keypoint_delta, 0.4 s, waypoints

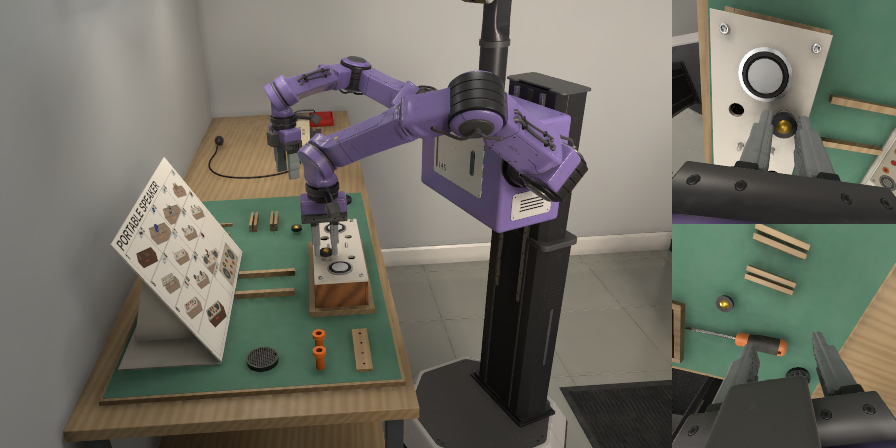R -154 579 1480, 0 100 0, -54 0 84, 61. L -47 615 1107, 0 100 0, -100 0 -6, 26. Base. Camera 732, -2 45 89, 100 4 0

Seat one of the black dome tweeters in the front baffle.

R500500500 L500513501505500500494500499 B500500500
